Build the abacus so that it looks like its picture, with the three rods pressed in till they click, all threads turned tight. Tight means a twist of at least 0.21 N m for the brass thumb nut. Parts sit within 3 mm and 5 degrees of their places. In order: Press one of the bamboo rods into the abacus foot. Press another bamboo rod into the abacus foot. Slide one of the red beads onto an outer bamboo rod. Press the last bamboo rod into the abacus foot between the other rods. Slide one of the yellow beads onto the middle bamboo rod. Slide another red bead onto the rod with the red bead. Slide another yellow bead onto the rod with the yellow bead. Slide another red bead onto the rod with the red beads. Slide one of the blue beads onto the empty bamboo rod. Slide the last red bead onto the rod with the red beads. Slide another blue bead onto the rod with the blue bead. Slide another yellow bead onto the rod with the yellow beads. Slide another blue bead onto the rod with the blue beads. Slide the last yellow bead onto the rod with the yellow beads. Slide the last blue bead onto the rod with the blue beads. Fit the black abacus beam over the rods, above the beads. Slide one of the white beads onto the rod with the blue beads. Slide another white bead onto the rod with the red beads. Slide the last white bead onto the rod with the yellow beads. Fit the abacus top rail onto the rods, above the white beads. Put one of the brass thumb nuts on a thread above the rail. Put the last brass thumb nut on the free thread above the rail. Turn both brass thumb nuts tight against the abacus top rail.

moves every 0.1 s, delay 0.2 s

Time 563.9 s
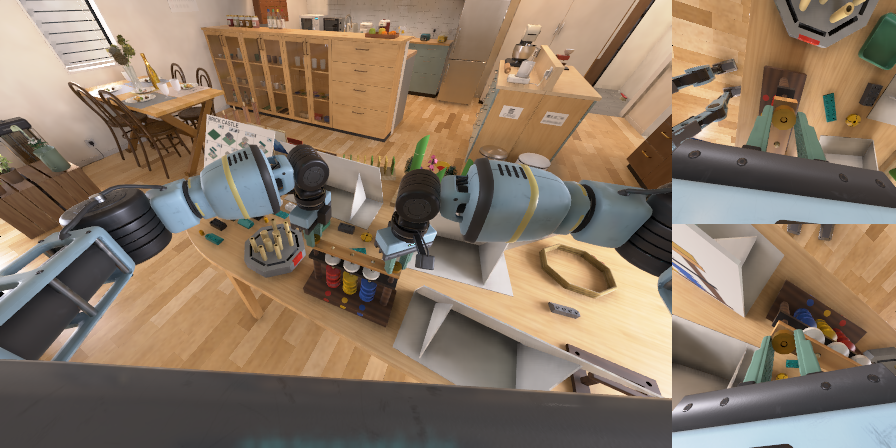C544 R538612329501600500403500477027e607546298 L489612350500600500554500584028e421559312 E503545

R500500501501560500500e501501500 L500499500500559500500
R500500501500560500500 L500499500500560500500
R500500500500559500500 L500499500500560500500e500493501
R500500500501560500500 L500499500500560500493
R500500500501560500500e500501499 L500499500500560500500
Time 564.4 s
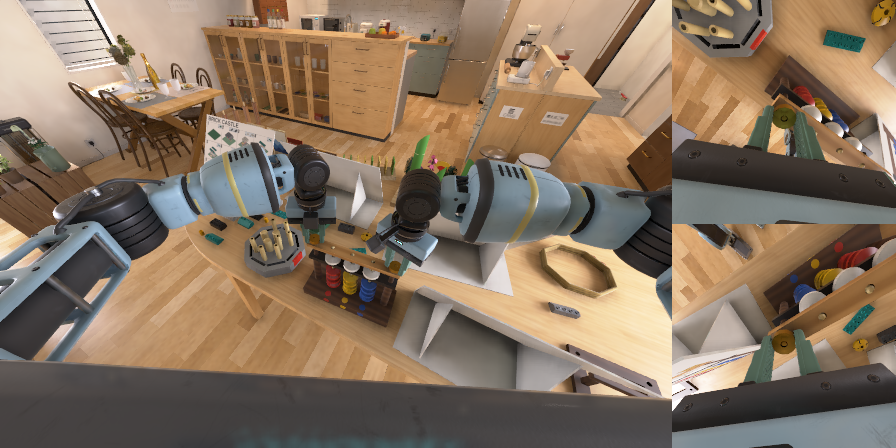C544 R538612329500600499428501570027e607547298 L489612350500600500600500500027e421557312 E503545

R500500500500548500500 L501499500499548500500
R500500500500526500500 L501499500499525500500
L501499500500508500500
hold
hold
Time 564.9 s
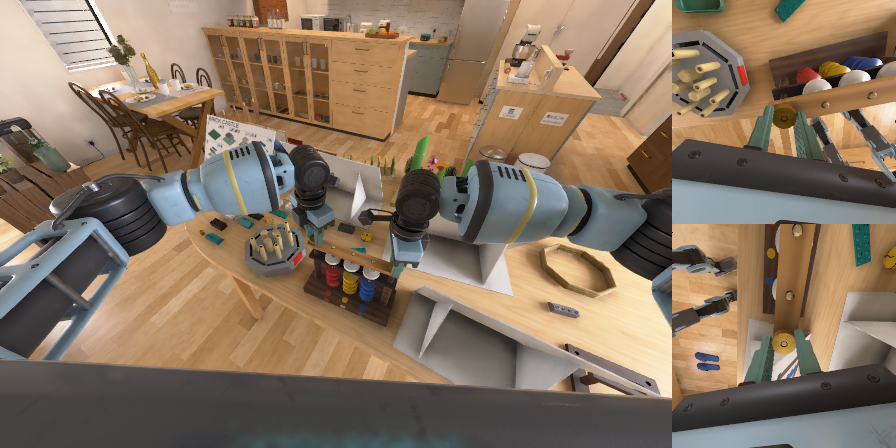C544 R538613330500600500509500600027e607548298 L489612351500600500563500423027e421555313 E503545

hold
hold
R500500500500500500511 L501499500500499500511
hold
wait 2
R500500500500489500500 L499500500500489500500
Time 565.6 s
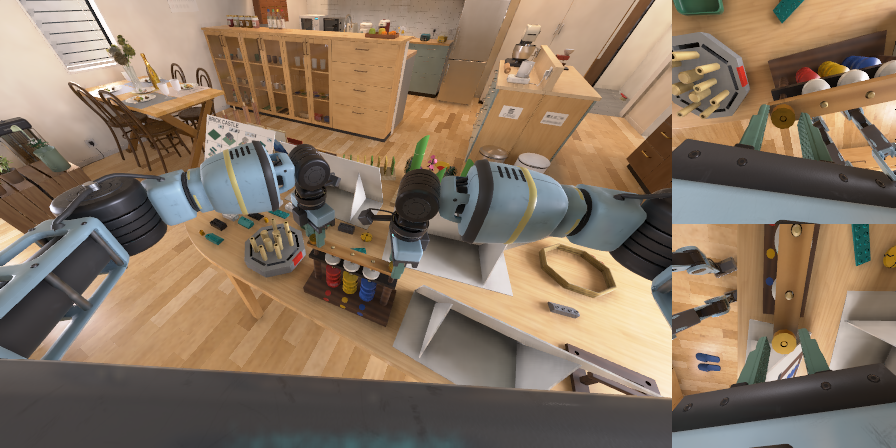C544 R538613330500600500509500600038e607549298 L489612351500600500563500422038e421555313 E503545

R500500500500465500500e500497501 L500500500500466500500
R500500500500447500500 L500500501500447500500
R499500500500441500500 L500501501500441500500e500502500
R499499500500440500500 L500500500500440500500
R500500500500441500500e500496500 L500500500500440500500
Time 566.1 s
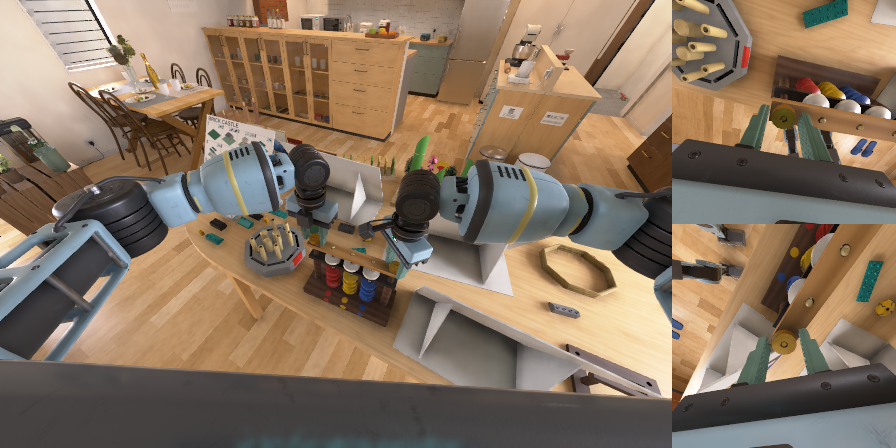C544 R538613329500600500455500589038e607548298 L489611351500600500594500467038e421556312 E503545

R500500500500441500500 L500500500500441500500
R500499500500440500500 L500500500500441501500
R500500500500440500500e500497500 L500500500500440501500
R500501500500441500500 L500500500501441500500
R500500500500441500500 L500500500501440500500e500502499
